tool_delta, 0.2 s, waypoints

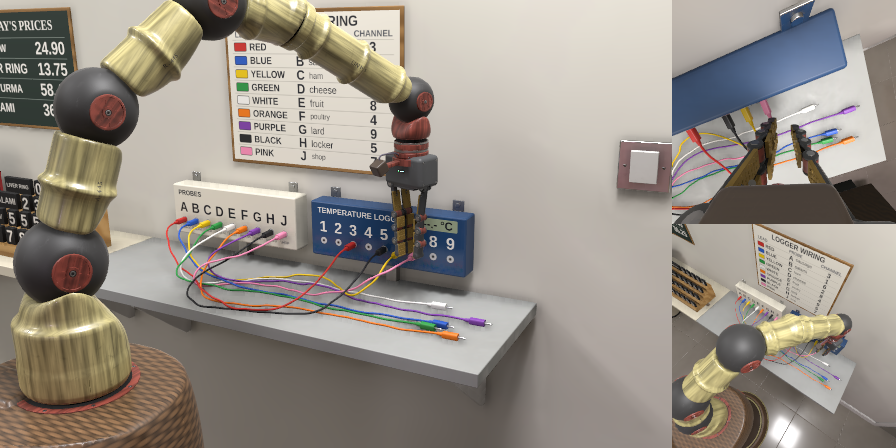R 133 432 1337, 1 100 1, 66 1 -75, 22. Base. Camera 549, -1 28 96, 100 3 0

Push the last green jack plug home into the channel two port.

R477527499500499538500 B500500500
